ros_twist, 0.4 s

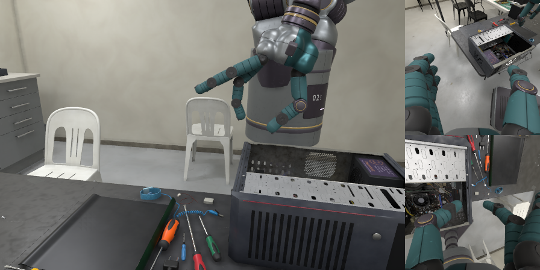R 344 -542 302, -16 -30 -94, -70 -63 32, 60, tips 0 -45 232, 37 164 207, 0 43 234, -37 165 206. L 621 -3 386, 20 -82 -54, -97 -23 -1, 202, tips 0 120 232, 37 -117 234, 0 -117 234, -37 -117 234. Camera 852 -1088 489, -77 56 -31, 58 81 2

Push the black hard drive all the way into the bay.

finished: true
